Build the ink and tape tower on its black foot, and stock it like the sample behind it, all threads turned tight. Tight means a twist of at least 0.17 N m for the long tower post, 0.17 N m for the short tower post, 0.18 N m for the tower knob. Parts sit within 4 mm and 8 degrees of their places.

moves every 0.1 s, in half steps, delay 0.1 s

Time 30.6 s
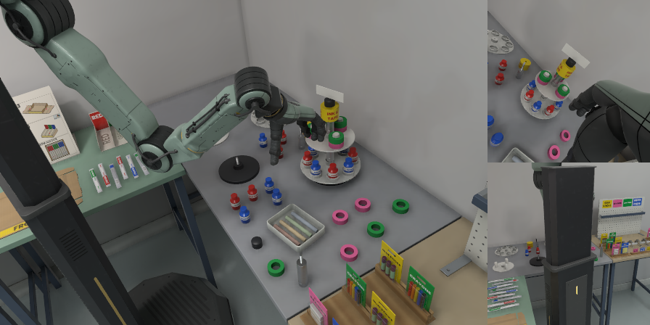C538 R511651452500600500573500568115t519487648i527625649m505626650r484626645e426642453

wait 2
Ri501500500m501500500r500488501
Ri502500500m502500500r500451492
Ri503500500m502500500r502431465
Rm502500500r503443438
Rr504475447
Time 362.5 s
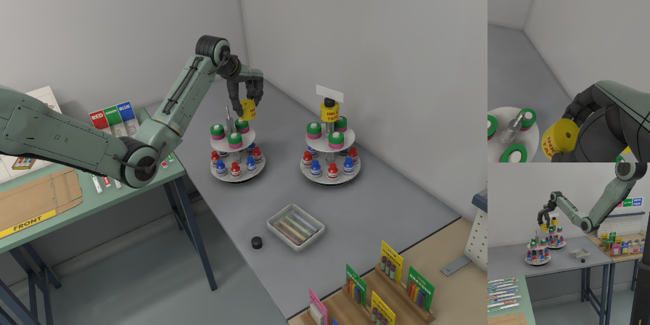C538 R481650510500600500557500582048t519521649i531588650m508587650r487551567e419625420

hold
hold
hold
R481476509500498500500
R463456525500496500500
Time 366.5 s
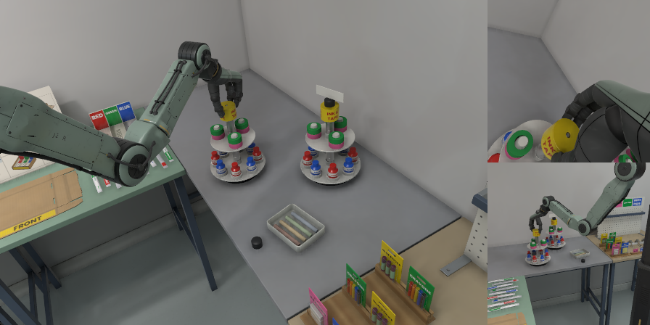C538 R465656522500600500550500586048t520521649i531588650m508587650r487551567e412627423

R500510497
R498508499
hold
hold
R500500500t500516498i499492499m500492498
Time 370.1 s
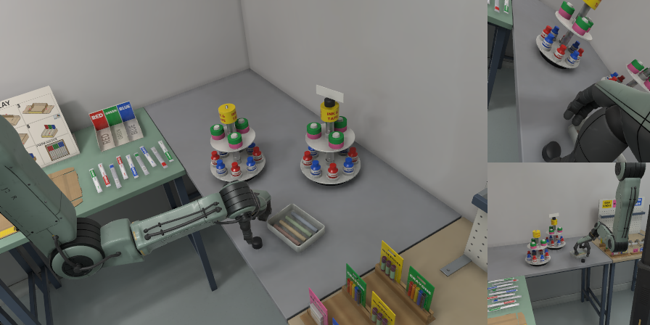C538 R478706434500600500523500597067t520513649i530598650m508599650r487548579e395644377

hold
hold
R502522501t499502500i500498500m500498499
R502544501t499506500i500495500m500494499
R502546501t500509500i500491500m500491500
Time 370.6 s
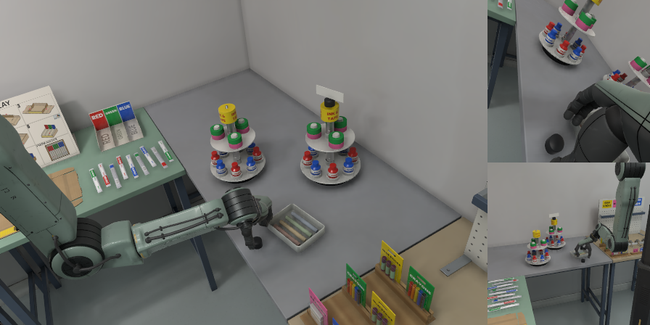C538 R478709433500600500522500597066t520513649i530598650m508598650r487548579e395644377

R502534501t500505500i500495500m500495500
R500518500t500504500i500495500m500495500
Rt500503500i500497500
Rt500504500
Rt500504500i500498500m500498500
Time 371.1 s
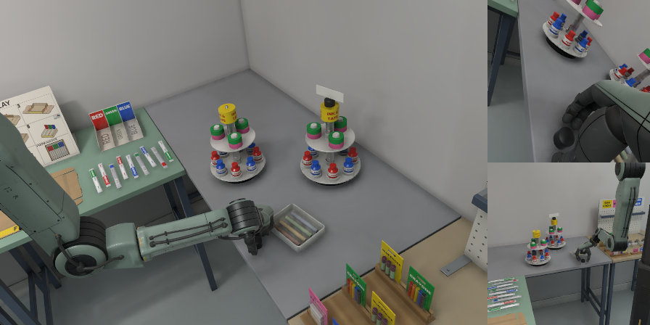C538 R479717433500600500522500597047t520522649i530588650m508588650r487548579e396644377

Rt500501500
Rt500503500i500496500m500496500
Rt500505500i500496500m500495500
Ri500496500
Rt500505500i500496500m500495500
Rt500504500i500496500m500496500
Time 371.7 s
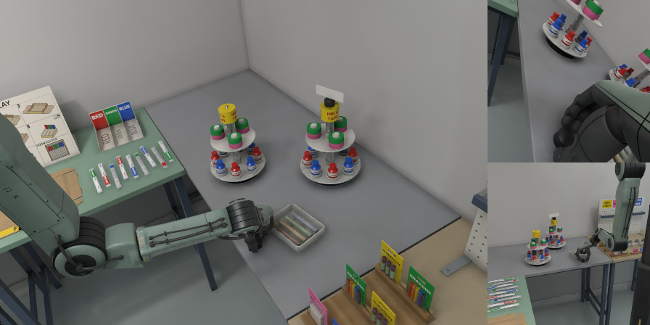C538 R479717433500600500522500597035t520529649i530583650m508583650r487548579e396644377

Rt500505500i500496500m500495500
Rt500505500i500496500m500495500
Rt500502500i500496500m500495500
Rt500505499i500499500m500498500
Rt501515495i499495498m500495497r500500498
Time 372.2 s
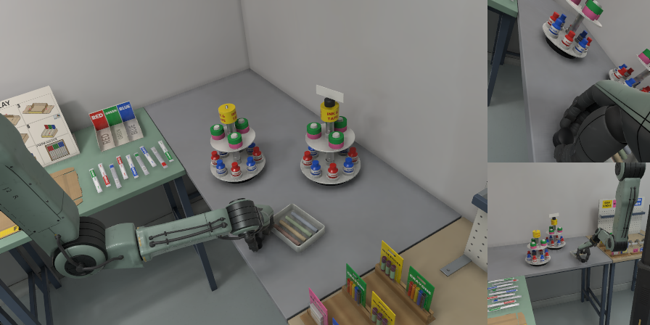C538 R479717433500600500522500597026t520532649i531578650m508577650r487548579e396644377

Rt502525492i499490497m499491495r500500496
R500496500t502526491i499488496m499488494
R499468502i498487496m499487495r500500496
R498438506500498500500m500488496r500500497
R495420524500486500500i498487496r500500497
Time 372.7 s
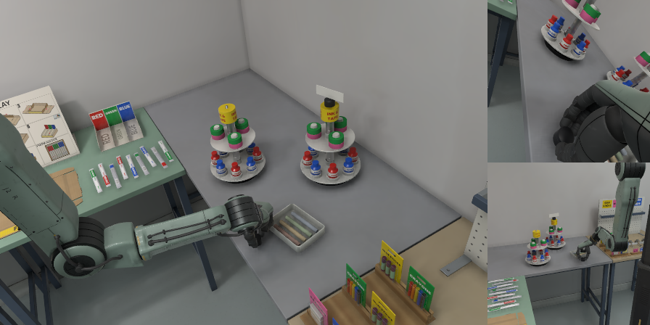C538 R479712434500600500522500597022t520536648i531578650m508576649r487548574e396644377

R493412544500472500500r500501497
R493414561499466502500
R492422570499466502500r500501497
R490426576499466502500
R487428579502464501500r500501498
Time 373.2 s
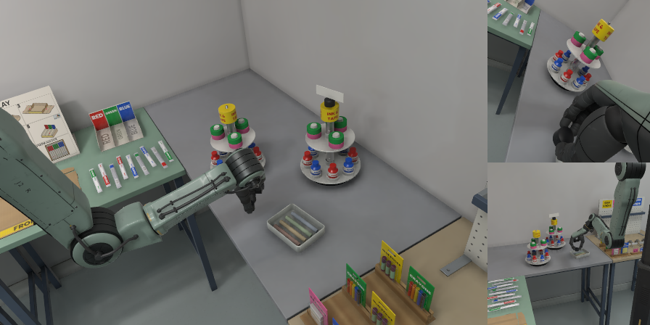C538 R476690448501600499496501600022t520536648i531578650m508576649r487550570e403642382

R485432583502464501500
R485434583500466503500r500502499
R487436584500466503500
R487438587502464501500
R486440588502466501500
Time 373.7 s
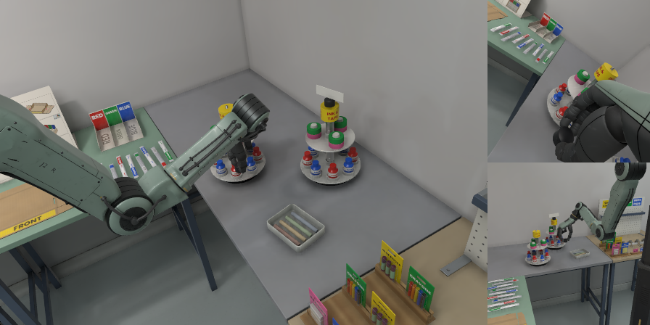C538 R472672470500600499464501593022t520536648i531578650m508576649r487552568e418636396

R486440588500466500500
R486442588500466500500
R485442590502466501500
R485446590502466501500
R486448588502466501500
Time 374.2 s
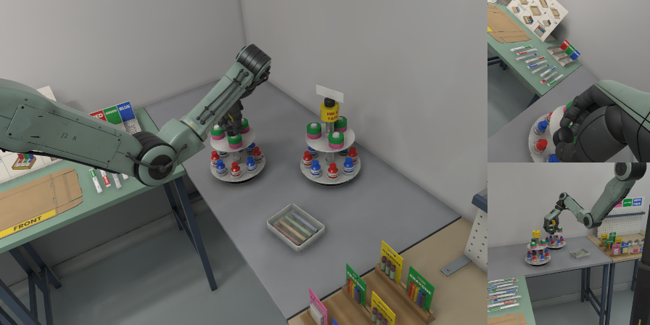C538 R469656495500600499435500576022t520536648i531578650m508576649r487552568e431622416

R486456581502470501500
R487462577501474498500
R488472568501476498500
R492488556503480500500
R493500544502484501500
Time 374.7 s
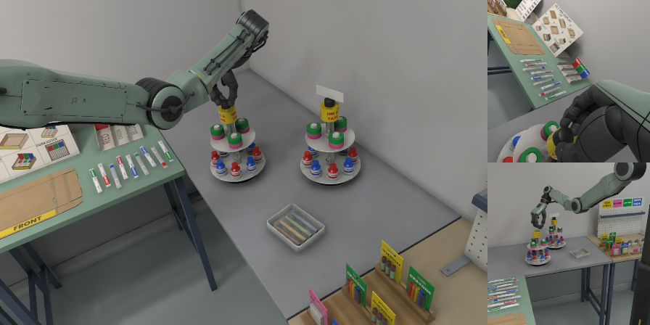C538 R465646517500600499416500555022t520536648i531578650m508576649r487552568e439596440

R495504531500488500500
R498500516501494498500
hold
hold
hold
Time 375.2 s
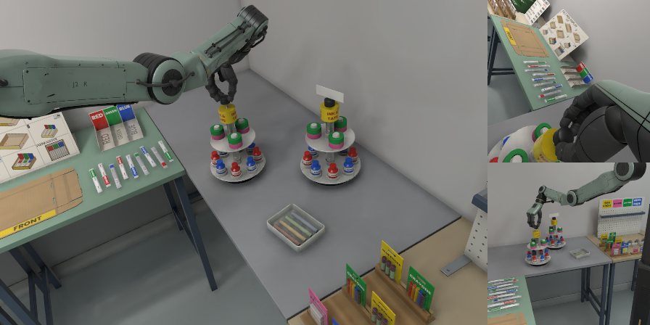C538 R464646522500600500413500550022t520536648i531578650m508576649r487552568e440589444

hold
R500502500
R502504501
R503508502
R502508501
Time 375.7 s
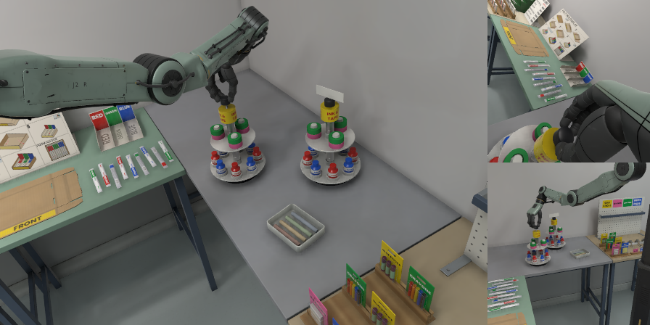C538 R465647522500600500413500550022t520536648i531578650m508576649r487552568e440589444

R500510500
R500510500
R500510500
R500508500
R500508500
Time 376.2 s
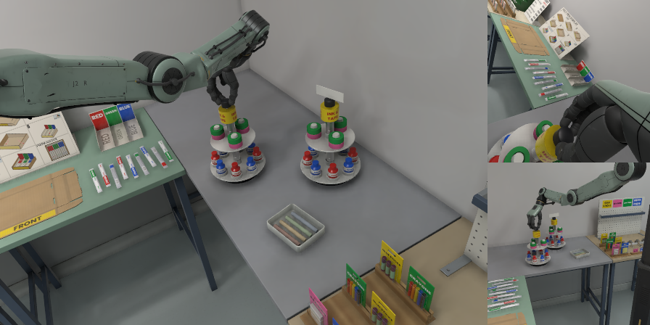C538 R465650522500600500413500550022t520536648i531578650m508576649r487552568e440588444

R500506500
hold
hold
R500506500500516500500t502522493m499489495r500500499
R500506500500532500500t502519495i498489497m500491496
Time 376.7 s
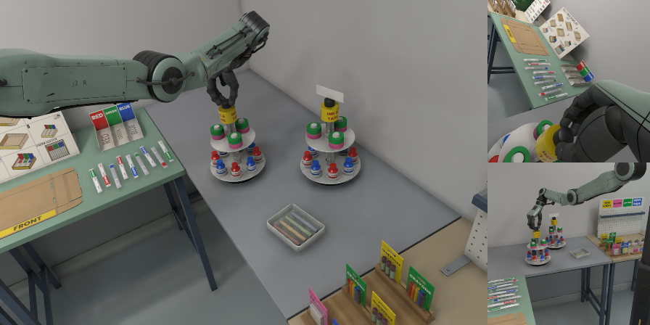C538 R465650522500600500414500551022t520536648i531578650m508576649r487552568e440588445

R500506500500538500500t501516496i498490497m500492497
R500506500500542500500t501514497i498491498m500493498
R500506500500550500500t501514497i498492498m500494498
R502506501500558500500t501513497
R502506501500564500500
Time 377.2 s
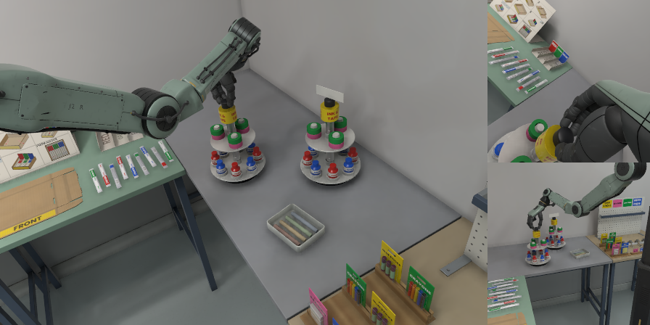C538 R465650522500600500442500581023t520535649i530578650m508576649r487552567e434605436

R502508501500570500500i499493498m500495498
R502508501500576500500t501512497
R502508501500576500500
R502508501500576500500
R502508501500574500500
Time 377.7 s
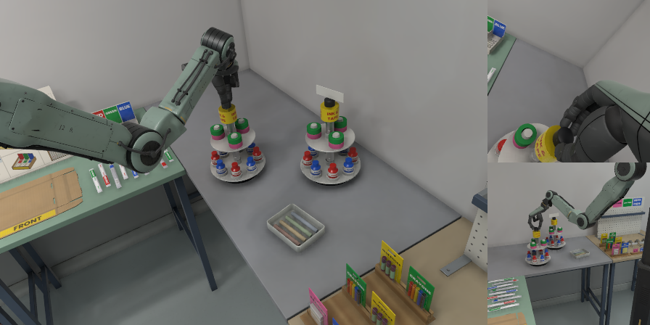C538 R465650522500600500512500599023t520534649i531577650m509576649r487552567e420622425

R500508503500572500500
R500508503498572499500
R500508503498574499500
R500508503500576497500
R502508501500576497500
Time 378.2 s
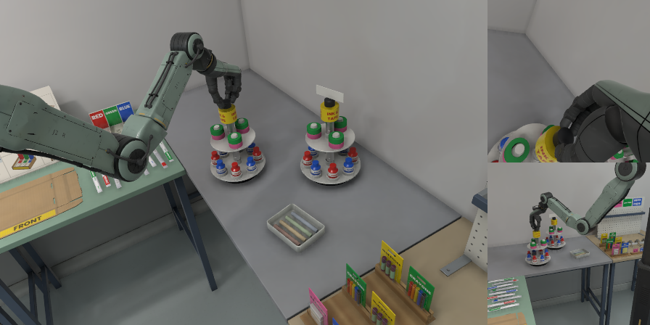C538 R464650522499600500573500568023t519534649i530576649m509575649r487552567e410625427

R503508502498574499500
R503508502498576499500
R503508502498578499500i499495499m499496499
R503508502498578499500t503513497
R503508502498576499500m500497499
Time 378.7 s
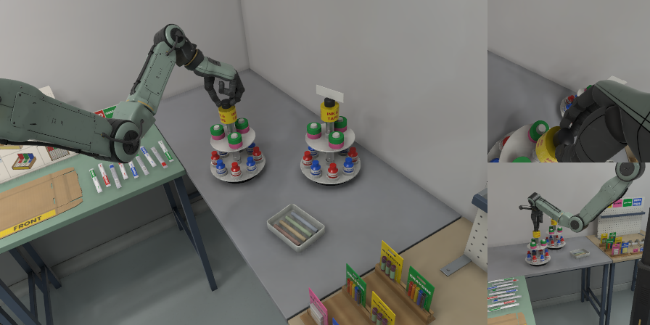C538 R464650522499600500599501511023t518533649i530576649m508575649r487552567e407620436

R502508501498576499500
R502506501498568499500
R503508502498558499500
R503508502498552499500
R504506501497548500500
